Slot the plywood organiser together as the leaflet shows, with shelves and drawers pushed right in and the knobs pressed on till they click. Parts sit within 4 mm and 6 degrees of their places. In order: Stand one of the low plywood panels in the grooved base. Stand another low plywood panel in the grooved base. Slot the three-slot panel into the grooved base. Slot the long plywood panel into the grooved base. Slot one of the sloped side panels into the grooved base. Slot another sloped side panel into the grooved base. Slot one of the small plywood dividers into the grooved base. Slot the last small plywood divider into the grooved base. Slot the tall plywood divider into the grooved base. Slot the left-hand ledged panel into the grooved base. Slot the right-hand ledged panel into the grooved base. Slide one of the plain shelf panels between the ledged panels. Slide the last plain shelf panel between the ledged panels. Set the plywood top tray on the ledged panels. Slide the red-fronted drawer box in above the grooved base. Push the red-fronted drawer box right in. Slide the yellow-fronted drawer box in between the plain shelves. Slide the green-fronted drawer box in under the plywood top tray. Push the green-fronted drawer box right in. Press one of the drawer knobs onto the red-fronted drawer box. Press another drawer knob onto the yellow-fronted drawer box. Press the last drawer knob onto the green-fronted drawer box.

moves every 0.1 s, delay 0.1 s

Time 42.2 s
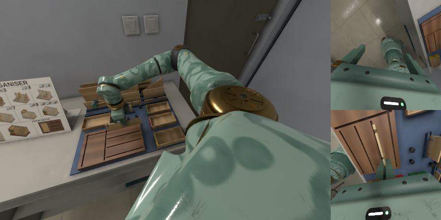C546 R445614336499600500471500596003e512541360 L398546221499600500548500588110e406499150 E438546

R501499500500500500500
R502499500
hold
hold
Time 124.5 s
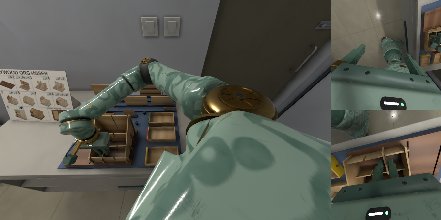C546 R430621302500600499400500498016e483547347 L398546221499600500548500588110e407499150 E438546

R519472507500512500500
R525471511500516500508
R530472516501518500500
R533475519501519499500
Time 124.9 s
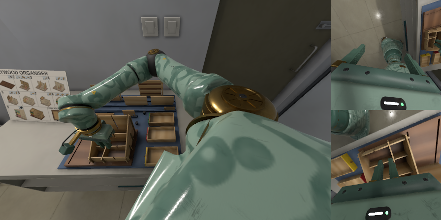C546 R437608305499600499401500515017e491541352 L398546221499600500548500588110e407499150 E438546

R534478522500519499500
R534482525500519499500
R536485529501519500500
R537488532501519500500
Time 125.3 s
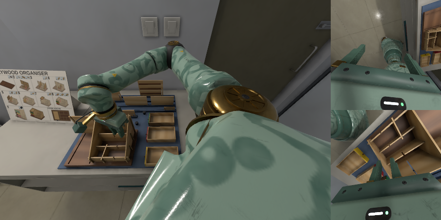C546 R450599314499600499409500542024e507537359 L398546221499600500548500588110e407499150 E438546

R538492535501519499500
R538496536500519499500
R537500538501519499500
R537503540501519499500
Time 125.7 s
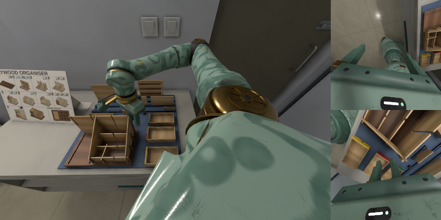C546 R466595328499600500424499565024e530536361 L398546221499600500548500588110e407499150 E438546

R536507541501519499500
R535510542501519499500
R533514542500519499500
R532517542500519500500
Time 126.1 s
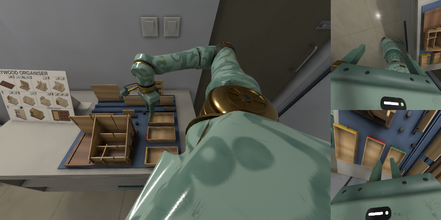C546 R481598345500600502444499583024e552538357 L398546221499600500548500588110e407499150 E438546

R530519540501519500500
R528521539501519500500
R526523537500519500500
R524525535500518500500
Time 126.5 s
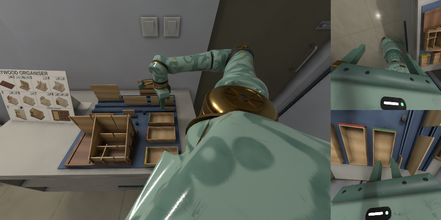C546 R494606362501600501469499595024e564539351 L398546221499600500548500588110e407499150 E438546

R520525531500517500500
R516523526500516500500
R510519517500511500500
R505514508501506500500
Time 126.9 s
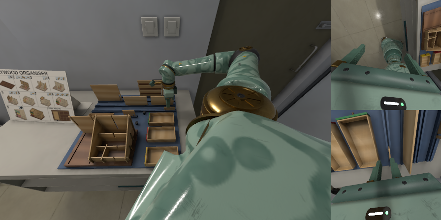C546 R503616375501600500494500600024e567539350 L398546221499600500548500588110e407499150 E438546

R501507502
R500502500
R500500500
hold
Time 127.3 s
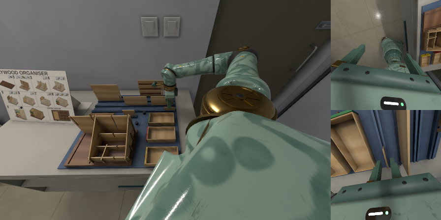C546 R504620377501600501499499600024e566540350 L398546221499600500548500588110e407499150 E438546

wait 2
R501507500
R502515500
R501519500500500501500
R501518500
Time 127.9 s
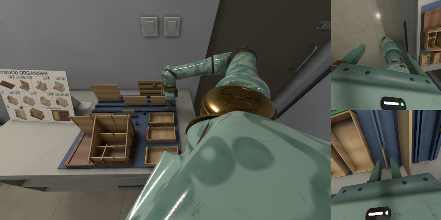C546 R504623377501600501499499600024e565540351 L398546221499600500548500588110e407499150 E438546

R500511500
hold
hold
R501499500500500500476
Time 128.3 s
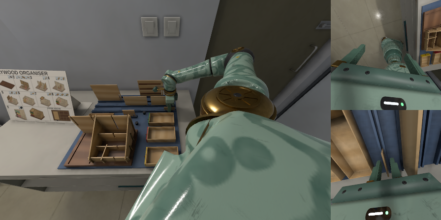C546 R504628377500600501499499600024e564540352 L398546221499600500548500588110e407499150 E438546

hold
hold
hold
hold
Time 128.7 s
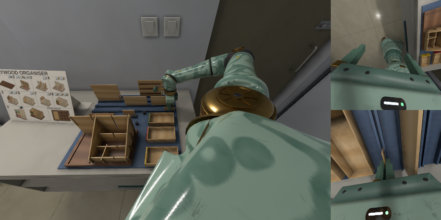C546 R505628377500600501499499600003e564540352 L398546221499600500548500588110e407499150 E438546

hold
R500491500
R500482500
R500477499500499500500
R498477496500497500500
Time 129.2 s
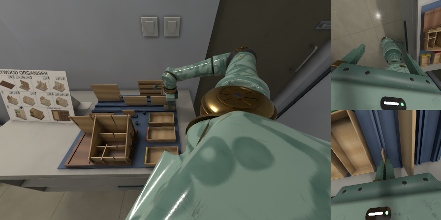C546 R504623377500600501499499600003e565540351 L398546221499600500548500588110e407499150 E438546

R494479487500492501500
R489481478499487501500
R484480469498483501500
R479479465498481501500
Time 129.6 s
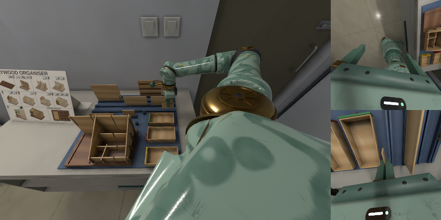C546 R501615371499600500485499599003e568539349 L398546221499600500548500588110e407499150 E438546

R475479461498480502500
R473479459498481502500
R472479458499481502500
R470479457499480501500
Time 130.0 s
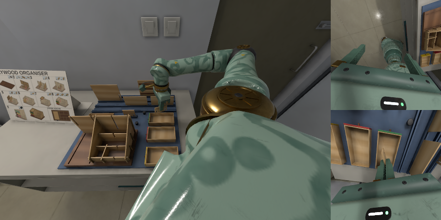C546 R490606354497600498458501591003e564539351 L398546221499600500548500588110e407499150 E438546

R468481456499480501500e465499516
R467482456499481501500e458495516
R467484458499481501500
R467486459500480501500
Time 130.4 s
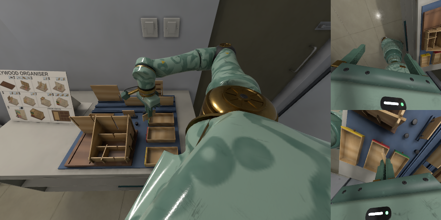C546 R476599336496600496434500576003e550539357 L397547221499600500548500588110e406499150 E438546

R466489460500480501500
R467492462500481501500
R469496464500481501500
R470500467501481501500
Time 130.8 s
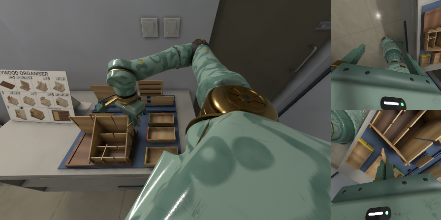C546 R462594320497600495416500554003e528537361 L397547221499600500548500588110e406499150 E438546

R471505470501480500500e450496493
R473509474501480500500
R475513478502481500500
R478518482502481500500
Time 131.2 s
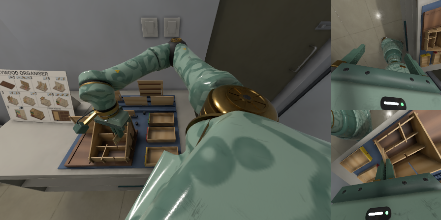C546 R450597308498600497404499527003e507535358 L398547221499600500548500588110e407499150 E438546

R481525486502481500500
R485530490502483500500
R491528495501489500500
R496523499501494500500
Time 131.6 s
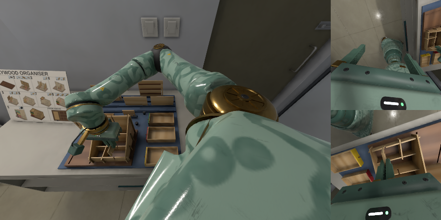C546 R443608302500600500400500502003e494538354 L398547221499600500548500588110e407499150 E438546

R499513500
hold
R501500500
hold
hold
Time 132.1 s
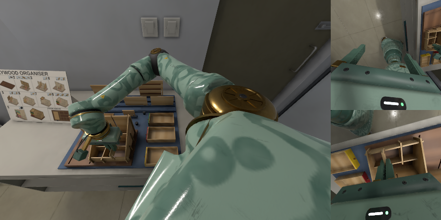C546 R442613302500600500400500499003e492541353 L398547221499600500548500588110e407499150 E438546

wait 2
R500501499500499500500
R500504499
R501508500
R501511500
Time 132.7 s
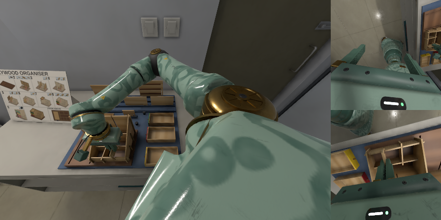C546 R442614302500600500400500498003e491542353 L398547221499600500548500588110e407499150 E438546

R501514500
R500516500
R500516500
R500514500
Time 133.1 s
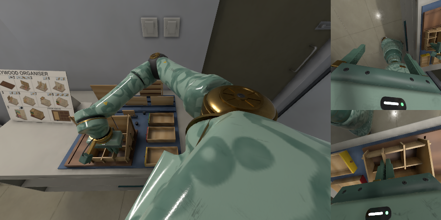C546 R442620302500600500400500498003e491545352 L398547221499600500548500588110e407499150 E438546

R501512499
R501507499
hold
hold
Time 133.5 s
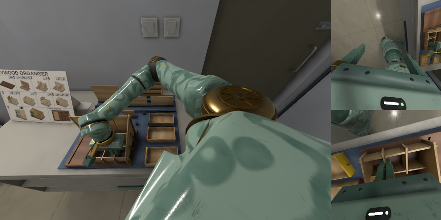C546 R442624302500600500400500498003e491548352 L398547221499600500548500588110e406499150 E438546

hold
hold
R500501500500500500513
hold
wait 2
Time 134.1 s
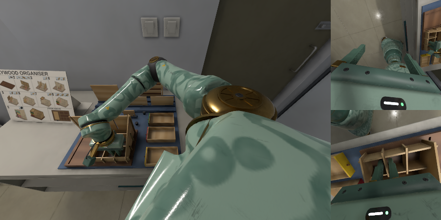C546 R442625302500600500400500498016e491548352 L398547221499600500548500588110e407499150 E438546

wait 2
R500490500
R501480500500501500500
R501473503500504499500
R501471506501508498500
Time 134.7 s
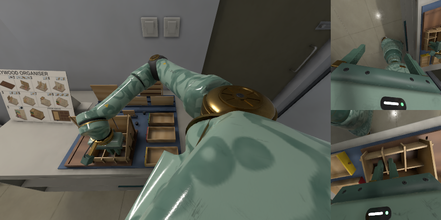C546 R442622302500600500400500498016e491546352 L398547221499600500548500588110e407499150 E438546

R500467512502512497500
R500465517503516497508
R500466520504518497500
R500469522504519496500
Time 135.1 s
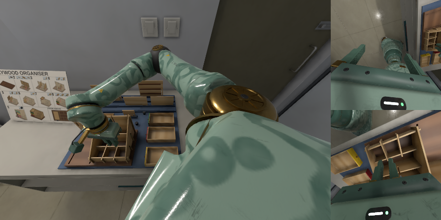C546 R442607307503600502401503515024e493538354 L398547221499600500548500588110e407499150 E438546

R500473525504518496500
R500476526503518496500
R501480528503518497500
R501484529504518497500
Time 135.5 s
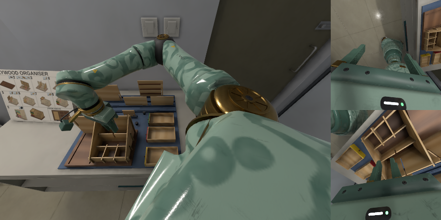C546 R442597316508599505408506538024e496531355 L398547221499600500548500588110e407499150 E438546

R500488529504518496500
R499490529504518496500
R500495530504518497500
R500498531504518497500
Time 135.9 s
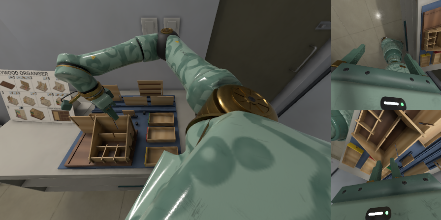C546 R442590330516598507424508564024e499528355 L398547221499600500548500588110e407499150 E438546

R500502531504519497500
R500506529504519497500
R500510528504518497500
R499512528504518497500
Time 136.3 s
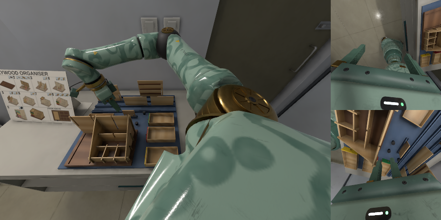C546 R442591343523597507444507583024e500528355 L398547221499600500548500588110e406499150 E438546

R499516527504518497500
R499519525504518498500
R499523523504518498500
R500525522504518498500
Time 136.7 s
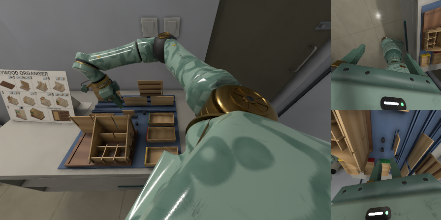C546 R442598354529596505469505595024e497531355 L398547221499600500548500588110e407499150 E438546

R500528520504517498500
R499529517504515498500
R499524510503510498500
R499517504502505500500
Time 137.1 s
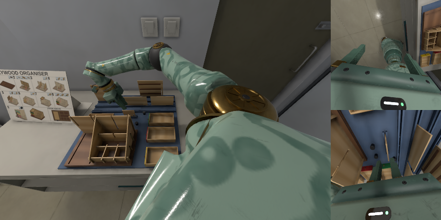C546 R442608362533594502491501600024e493538353 L398547221499600500548500588110e406499150 E438546

R500509501
hold
R500499500500500500500
R500499500
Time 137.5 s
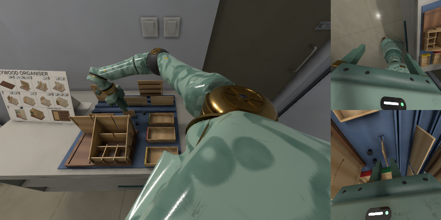C546 R442614364534594502498498600024e492541353 L398547221499600500548500588110e406499150 E438546

hold
hold
R501507500
R500514500499501499500
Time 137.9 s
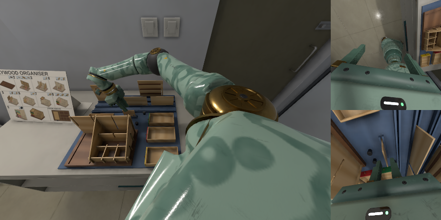C546 R442614364534594502498499600024e492541353 L398547221499600500548500588110e407499150 E438546

R500518499
R500518499
R501511500
hold
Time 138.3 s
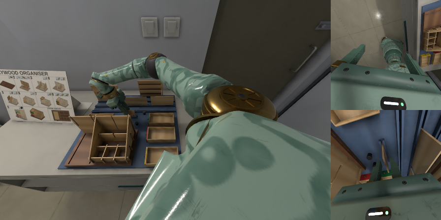C546 R442621364535594501499500600024e490545351 L398547221499600500548500588110e407499150 E438546

R500499500
R500499500500500500476
hold
hold
